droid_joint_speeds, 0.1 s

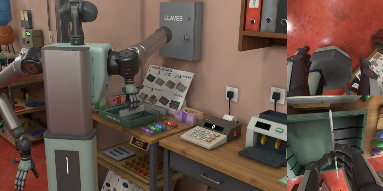R joints 113 28 -127 114 -65 14 -59, 448 -183 887, -10 -10 -99, -65 -75 14, 0, tips 0 -7 144, 23 7 146, 0 7 146, -23 8 146. L joints 33 62 -121 99 -5 -32 -88, 134 371 508, 0 0 -100, 97 -25 0, 126, tips 0 76 145, 23 -74 147, 0 -74 147, -23 -74 147. Torso joints 712. Base. Camera -1549 -560 1518, 95 14 -26, 15 -99 0

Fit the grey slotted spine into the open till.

[-0.01, 0.00, 0.00, 0.02, 0.01, -0.02, 0.03, 1.00, 0.000, 0.000, 0.000, 0.000, 0.000, 0.000, 0.000, 0.000, 0.000, 0.000, 0.000, 0.000, 0.00, 0.00, 0.00, 0.00, 0.00, 0.00, 0.00, 0.00, 0.000, 0.000, 0.000, 0.000, 0.000, 0.000, 0.000, 0.000, 0.000, 0.000, 0.000, 0.000, 0.000, 0.000, 0.000, 0.00]
